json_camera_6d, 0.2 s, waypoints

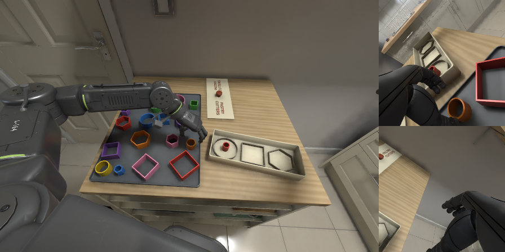R 409 -41 302, 0 64 77, 32 -73 60, 81, tips 13 -10 103, 18 89 104, 3 90 105, -11 90 102, -24 88 86. L 9 44 564, 0 63 77, -98 -16 13, 51, tips 12 -8 105, 20 -71 105, 5 -71 105, -8 -34 55, -18 -33 50. Base. Head 18 51. Camera 529, 0 -63 -77
{"right": {"position": [0.409, -0.041, 0.302], "rotation": [-0.949, -0.244, 0.199, 0.315, -0.733, 0.603], "gripper": 0.081, "thumb": [0.013, -0.010, 0.103], "index": [0.018, 0.089, 0.104], "middle": [0.003, 0.090, 0.105], "ring": [-0.011, 0.090, 0.102], "little": [-0.024, 0.088, 0.086]}, "left": {"position": [0.009, 0.044, 0.564], "rotation": [-0.209, 0.757, -0.619, -0.978, -0.161, 0.134], "gripper": 0.051, "thumb": [0.012, -0.008, 0.105], "index": [0.020, -0.071, 0.105], "middle": [0.005, -0.071, 0.105], "ring": [-0.008, -0.034, 0.055], "little": [-0.018, -0.033, 0.050]}, "base": [0.000, 0.000, 0.000], "head": [0.321, 0.883]}

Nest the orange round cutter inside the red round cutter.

{"right": {"position": [0.410, -0.041, 0.302], "rotation": [-0.949, -0.244, 0.200, 0.315, -0.734, 0.602], "gripper": 0.081, "thumb": [0.013, -0.010, 0.103], "index": [0.018, 0.089, 0.104], "middle": [0.003, 0.090, 0.105], "ring": [-0.011, 0.090, 0.102], "little": [-0.024, 0.088, 0.086]}, "left": {"position": [0.005, 0.056, 0.580], "rotation": [-0.211, 0.756, -0.619, -0.978, -0.160, 0.138], "gripper": 0.051, "thumb": [0.012, -0.007, 0.105], "index": [0.020, -0.071, 0.105], "middle": [0.005, -0.071, 0.105], "ring": [-0.008, -0.034, 0.054], "little": [-0.018, -0.033, 0.050]}, "base": [0.000, 0.000, 0.000], "head": [0.313, 0.881]}
